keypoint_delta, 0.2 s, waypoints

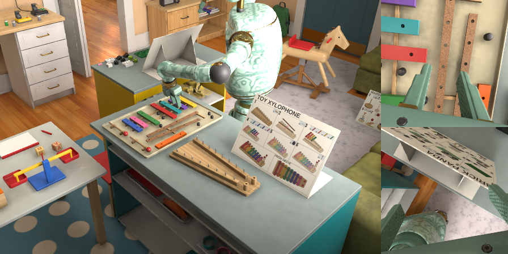R 64 743 2484, -41 91 5, 10 -1 100, 110. L -69 1001 1743, 21 96 17, 60 1 -80, 34. Base. Camera 1127, 0 55 84, 100 0 0

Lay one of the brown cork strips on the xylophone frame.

R500499500500500501501500501 L495527452505498508500498503 B500500500
